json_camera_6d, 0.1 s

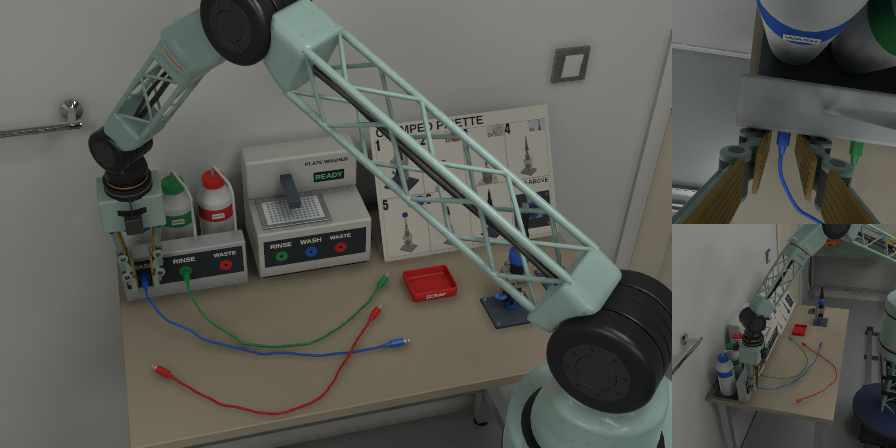R -392 109 1769, -2 75 66, 97 -14 19, 30. Camera 1230, 0 -80 -60
{"arm": {"position": [-0.392, 0.109, 1.769], "rotation": [-0.239, -0.642, 0.729, 0.971, -0.141, 0.193], "gripper": 0.030}}

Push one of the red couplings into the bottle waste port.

{"arm": {"position": [-0.391, 0.101, 1.753], "rotation": [-0.239, -0.643, 0.728, 0.971, -0.142, 0.193], "gripper": 0.030}}
